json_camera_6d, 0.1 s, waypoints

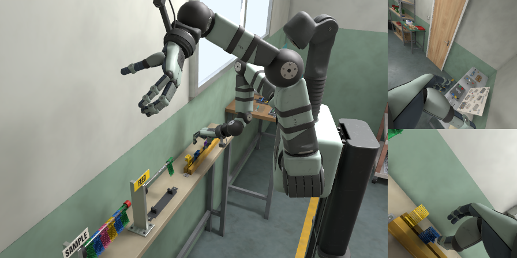R 29 74 1547, -37 71 60, -82 -55 15, 38, tips 13 15 105, 20 64 106, 6 65 105, -9 34 55. L -109 -77 612, -86 51 -5, -45 -71 54, 81, tips 13 10 103, 18 -89 104, 3 -89 105, -11 -90 102. Base. Camera 1774, 1 -88 -48
{"right": {"position": [0.029, 0.074, 1.547], "rotation": [-0.438, 0.431, -0.789, -0.818, -0.554, 0.152], "gripper": 0.038, "thumb": [0.013, 0.015, 0.105], "index": [0.020, 0.064, 0.106], "middle": [0.006, 0.065, 0.105], "ring": [-0.009, 0.034, 0.055]}, "left": {"position": [-0.109, -0.077, 0.612], "rotation": [-0.240, -0.486, -0.840, -0.451, -0.711, 0.540], "gripper": 0.081, "thumb": [0.013, 0.010, 0.103], "index": [0.018, -0.089, 0.104], "middle": [0.003, -0.089, 0.105], "ring": [-0.011, -0.090, 0.102]}, "base": [0.000, 0.000, 0.000]}

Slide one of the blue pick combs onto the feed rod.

{"right": {"position": [0.028, 0.091, 1.557], "rotation": [-0.439, 0.429, -0.789, -0.818, -0.555, 0.152], "gripper": 0.037, "thumb": [0.013, 0.014, 0.105], "index": [0.020, 0.064, 0.106], "middle": [0.005, 0.064, 0.105], "ring": [-0.009, 0.034, 0.055]}, "left": {"position": [-0.110, -0.077, 0.613], "rotation": [-0.240, -0.486, -0.841, -0.450, -0.711, 0.540], "gripper": 0.081, "thumb": [0.013, 0.010, 0.103], "index": [0.018, -0.089, 0.104], "middle": [0.003, -0.089, 0.105], "ring": [-0.011, -0.090, 0.102]}, "base": [0.000, 0.000, 0.000]}
